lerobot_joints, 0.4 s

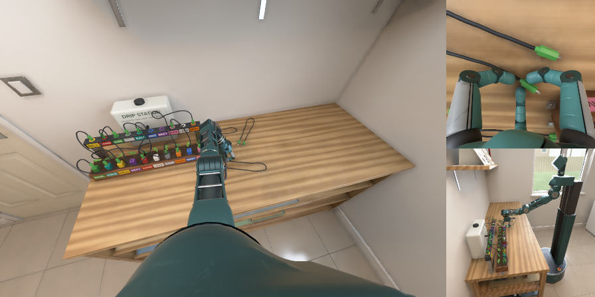R joints 8 53 34 -38 -102 -71, 593 -138 0, 0 0 -100, 50 87 0, 23, tips 0 -19 135, 17 10 136, -17 10 136. Torso joints 639. Base. Camera 103 -18 709, 62 -15 -77, -24 -97 0
{"j1.pos": 7.9, "j2.pos": 53.4, "j3.pos": 33.9, "j4.pos": -37.7, "j5.pos": -101.8, "j6.pos": -71.4, "grip.pos": 15, "thumb_x.pos": 0.0, "thumb_y.pos": -19.3, "thumb_z.pos": 135.0, "index_x.pos": 17.3, "index_y.pos": 10.0, "index_z.pos": 136.3, "middle_x.pos": -17.2, "middle_y.pos": 9.9, "middle_z.pos": 135.9, "t1.pos": 638.6, "forward.pos": 0.0, "left.pos": 0.0, "turn_left.pos": 0.0}

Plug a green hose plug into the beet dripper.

{"j1.pos": 7.8, "j2.pos": 53.9, "j3.pos": 32.0, "j4.pos": -37.5, "j5.pos": -100.7, "j6.pos": -70.4, "grip.pos": 16, "thumb_x.pos": 0.0, "thumb_y.pos": -21.3, "thumb_z.pos": 137.3, "index_x.pos": 17.6, "index_y.pos": 10.3, "index_z.pos": 136.2, "middle_x.pos": -17.2, "middle_y.pos": 10.4, "middle_z.pos": 136.0, "t1.pos": 638.2, "forward.pos": 0.0, "left.pos": 0.0, "turn_left.pos": 0.0}
